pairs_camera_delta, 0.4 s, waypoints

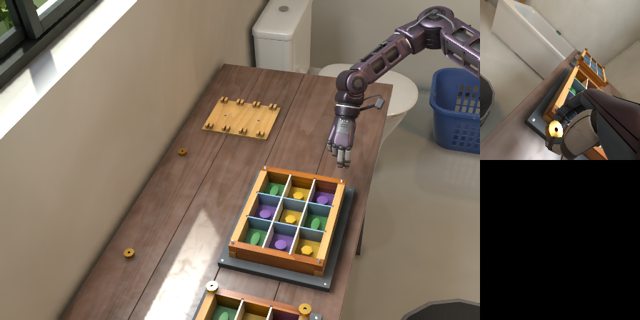R 274 1 1441, 7 74 67, -32 65 -69, 18, tips 13 22 104, 20 54 105, 5 52 106, -8 35 47, -18 35 43. Base. Camera 1076, -7 -74 -67

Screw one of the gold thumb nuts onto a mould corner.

position x=-8 y=+14 z=-31 rotation rx=-2.1 ry=-20.4 rz=-18.6 grip=-15 thumb thumb_x=+1 thumb_y=+17 thumb_z=-5 index index_x=-1 index_y=-9 index_z=-3 middle middle_x=+0 middle_y=-9 middle_z=-4 ring ring_x=+0 ring_y=+0 ring_z=+0 little little_x=+1 little_y=-1 little_z=+1 | base forward=+0 left=+0 turn_left=+0.0
